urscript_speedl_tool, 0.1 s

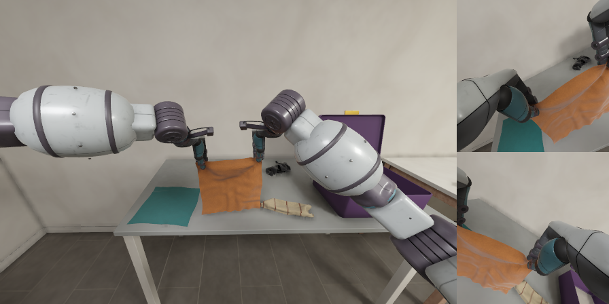R 115 273 575, 0 98 18, -1 -18 98, 0, tips 20 47 153, 29 60 154, 6 59 154. L -101 300 566, 13 98 16, 1 16 -99, 0, tips 23 -48 154, 31 -63 155, 6 -57 153. Base. Head 0 24. Camera 1388, 0 41 91, 100 0 0

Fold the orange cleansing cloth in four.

speedl(in_tool([0.001, -0.027, 0.052, 0.00, 0.00, 0.00]), a=5) # right
rq_move(255) # right
set_thumb([0.000, 0.000, 0.000]) # right
set_index([0.000, 0.000, 0.000]) # right
set_middle([0.000, 0.000, 0.000]) # right
speedl(in_tool([-0.014, 0.000, -0.019, 0.03, -0.33, -0.01]), a=5) # left
rq_move(255) # left
set_thumb([0.000, 0.000, 0.000]) # left
set_index([0.000, 0.000, 0.000]) # left
set_middle([0.000, 0.000, 0.000]) # left
set_base([0.000, 0.000, 0.00])
set_head([0.00, 0.00])
